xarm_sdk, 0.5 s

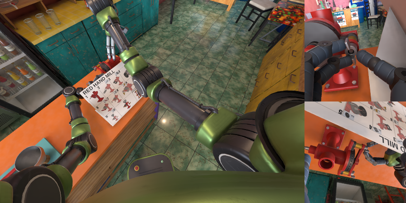R 722 50 349, -9 8 -99, -93 34 11, 126, tips 0 -75 146, 12 74 147, -12 74 147. L 693 156 166, 66 -75 -1, -73 -64 -26, 8, tips 0 10 141, 12 -21 147, -12 -10 144. Base. Camera 102 -13 782, 49 -12 -87, -23 -97 0
right.set_servo_cartesian([722.4, 50.4, 348.8, 173.4, 2.7, -110.5])
right.set_gripper_position(850)
right.move_thumb(0.0, -74.9, 145.6)
right.move_index(11.5, 73.6, 146.7)
right.move_middle(-11.5, 73.6, 146.7)
left.set_servo_cartesian([693.4, 156.1, 166.2, -91.6, -74.9, -137.2])
left.set_gripper_position(56)
left.move_thumb(0.0, 10.2, 140.9)
left.move_index(11.5, -20.9, 146.8)
left.move_middle(-11.5, -9.6, 144.0)
base.move(0.0, 0.0, 0.0)

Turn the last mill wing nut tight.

right.set_servo_cartesian([722.0, 50.4, 349.0, 173.4, 2.7, -110.5])
left.set_servo_cartesian([693.9, 156.0, 168.0, -91.1, -74.9, -137.7])
left.set_gripper_position(283)
left.move_thumb(0.0, 29.4, 145.5)
left.move_index(11.5, -29.8, 146.6)
left.move_middle(-11.5, -29.4, 146.9)
